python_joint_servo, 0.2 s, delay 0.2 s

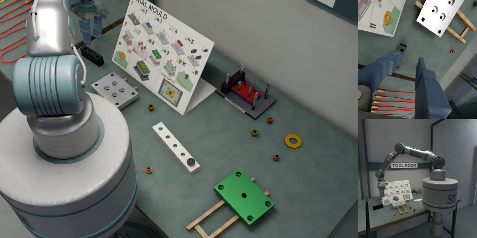R joints -50 65 78 9 46 -57, 399 484 155, -19 -4 -98, -97 -17 19, 39. Torso joints 438. Base. Camera -175 -593 1156, 43 44 -79, 71 -70 0
arm.servo_j([-0.872, 1.141, 1.359, 0.165, 0.801, -0.999])
arm.gripper.move(0.039)
torso.move(0.438)
base.move(0.000, 0.000, 0.000)

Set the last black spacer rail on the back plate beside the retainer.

arm.servo_j([-0.897, 1.305, 1.084, 0.176, 0.883, -0.883])
